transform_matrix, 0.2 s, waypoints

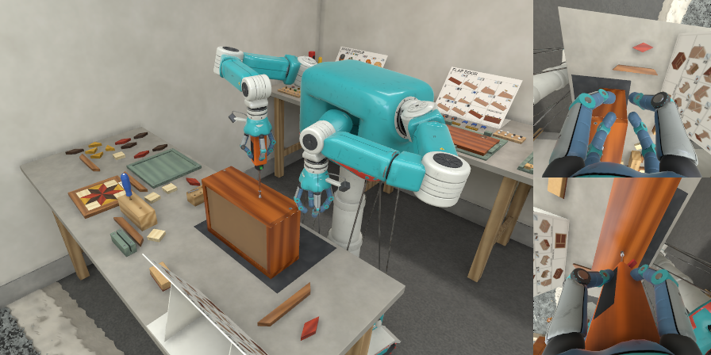R 397 -23 405, 0 0 -100, -97 22 0, 35, tips 0 -23 122, 24 0 122, 0 25 123, -24 0 122. L 383 242 350, 1 0 -100, 46 89 1, 30, tips 0 22 123, 21 0 123, 0 -21 123, -21 0 123. Base. Camera 922 893 967, -44 -73 -52, -85 53 -2
right matrix: -0.224 -0.974 -0.004 0.397 -0.974 0.224 -0.001 -0.023 0.002 0.004 -1.000 0.405; gripper: 0.035; thumb: 0.000 -0.023 0.122; index: 0.024 0.000 0.122; middle: 0.000 0.025 0.123; ring: -0.024 0.000 0.122
left matrix: -0.890 0.456 0.009 0.383 0.456 0.890 0.001 0.242 -0.007 0.005 -1.000 0.350; gripper: 0.030; thumb: 0.000 0.022 0.123; index: 0.021 0.000 0.123; middle: 0.000 -0.021 0.123; ring: -0.021 0.000 0.123
base: 0.000 0.000 0.000

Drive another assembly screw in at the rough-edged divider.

right matrix: -0.236 -0.972 -0.005 0.398 -0.972 0.237 -0.001 -0.023 0.002 0.005 -1.000 0.395; gripper: 0.020; thumb: 0.000 0.009 0.098; index: -0.020 -0.001 0.084; middle: 0.000 -0.021 0.084; ring: 0.021 -0.001 0.083
left matrix: -0.890 0.456 0.008 0.384 0.456 0.890 0.001 0.242 -0.007 0.005 -1.000 0.350; ring: -0.022 0.000 0.123
